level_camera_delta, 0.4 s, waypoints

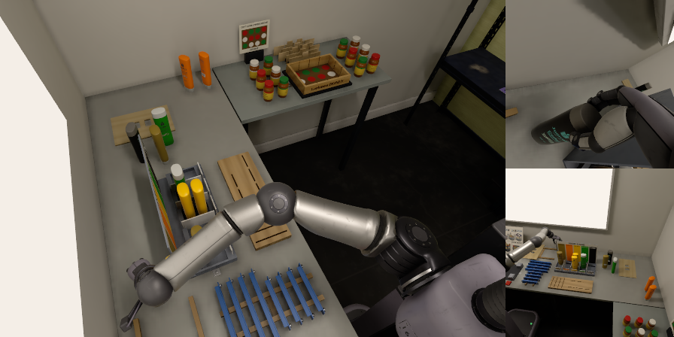R -263 813 242, 0 100 0, -71 0 71, 37, tips 13 15 104, 20 64 106, 5 64 105, -8 34 55. Base. Camera 955, 1 80 60, 100 -1 0

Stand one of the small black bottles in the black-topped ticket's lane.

R500500500500501500480t500505500i500493500m500494500r500500500 B500500500
